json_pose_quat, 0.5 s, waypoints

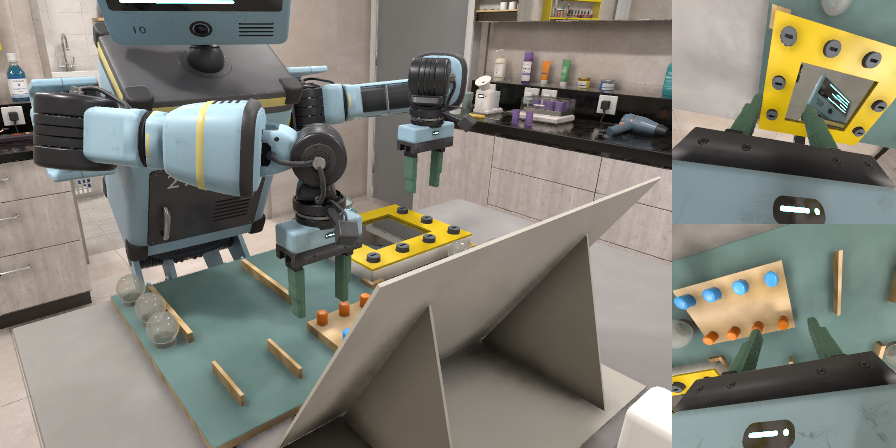R 589 -32 64, 0 0 -100, 5 -100 0, 64. L 406 330 127, 0 0 -100, 6 -100 0, 57. Base. Camera 1111 -360 420, -77 52 -37, 56 83 0
{"right": {"position": [0.589, -0.032, 0.064], "rotation": [0.000, 1.000, 0.027, 0.001], "gripper": 0.064}, "left": {"position": [0.406, 0.330, 0.127], "rotation": [0.001, -1.000, -0.028, 0.002], "gripper": 0.057}, "base": [0.000, 0.000, 0.000]}

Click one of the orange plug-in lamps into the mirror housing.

{"right": {"position": [0.589, -0.031, 0.045], "rotation": [0.000, 1.000, 0.031, 0.001], "gripper": 0.032}}
